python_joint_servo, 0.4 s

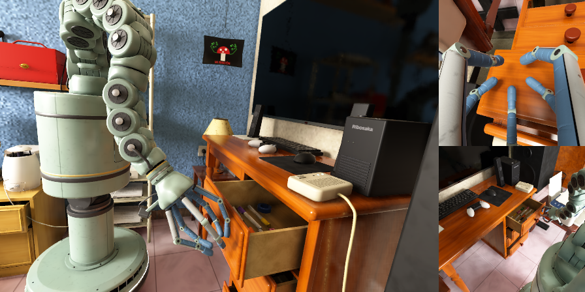R joints 73 24 -27 25 -23 -16 -35, 518 -331 62, 70 -11 -70, 54 72 43, 44, tips 0 -30 191, 29 -9 192, 18 24 191, -15 20 190, -29 -9 191. Torso joints 47. Camera 509 -774 383, -1 98 -20, 100 3 8
arm.servo_j([1.267, 0.425, -0.473, 0.434, -0.396, -0.285, -0.612])
arm.gripper.move(0.044)
arm.move_thumb(0.000, -0.030, 0.191)
arm.move_index(0.029, -0.009, 0.192)
arm.move_middle(0.018, 0.024, 0.191)
arm.move_ring(-0.015, 0.020, 0.190)
arm.move_little(-0.029, -0.009, 0.191)
torso.move(0.047)

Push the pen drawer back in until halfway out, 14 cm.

arm.servo_j([1.263, 0.404, -0.471, 0.455, -0.432, -0.302, -0.587])
arm.gripper.move(0.067)
arm.move_thumb(0.000, -0.031, 0.191)
arm.move_middle(0.018, 0.025, 0.192)
arm.move_ring(-0.035, 0.048, 0.194)
